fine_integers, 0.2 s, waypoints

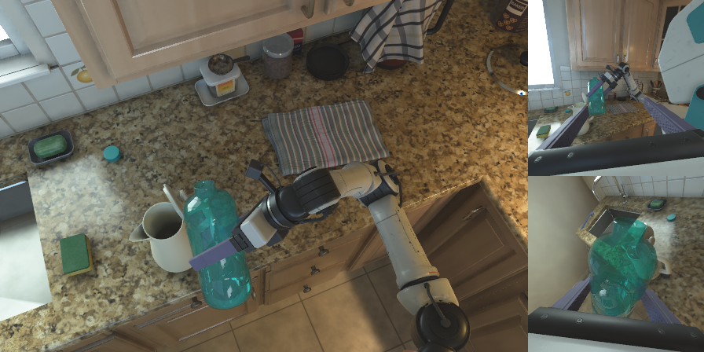R 492 -212 320, 59 40 -71, -11 -83 -55, 98. L 269 74 431, 29 -95 -10, -93 -30 19, 128. Camera 309 -12 1149, 16 -41 -90, -92 -39 1
49221,-21221,31982,-24739,3731,-7616,9769,26905,7412,43073,15728,-9435,12301,12800

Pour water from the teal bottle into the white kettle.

49879,-17468,31194,-24140,4548,-5927,9169,26872,7428,43079,15719,-9438,12300,12800
